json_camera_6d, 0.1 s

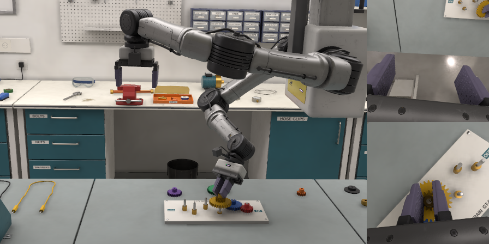R 121 229 1529, -44 82 -36, -80 -19 56, 17. L -136 -116 1358, -3 96 29, 100 5 -6, 94. Camera 746, 2 -96 -29
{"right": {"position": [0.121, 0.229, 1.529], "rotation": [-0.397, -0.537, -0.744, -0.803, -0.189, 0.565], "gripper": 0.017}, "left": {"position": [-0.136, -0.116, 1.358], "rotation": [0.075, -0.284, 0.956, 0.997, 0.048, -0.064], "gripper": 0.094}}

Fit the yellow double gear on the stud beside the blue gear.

{"right": {"position": [0.120, 0.233, 1.529], "rotation": [-0.392, -0.536, -0.748, -0.809, -0.187, 0.558], "gripper": 0.000}, "left": {"position": [-0.136, -0.116, 1.358], "rotation": [0.075, -0.284, 0.956, 0.997, 0.049, -0.064], "gripper": 0.094}}
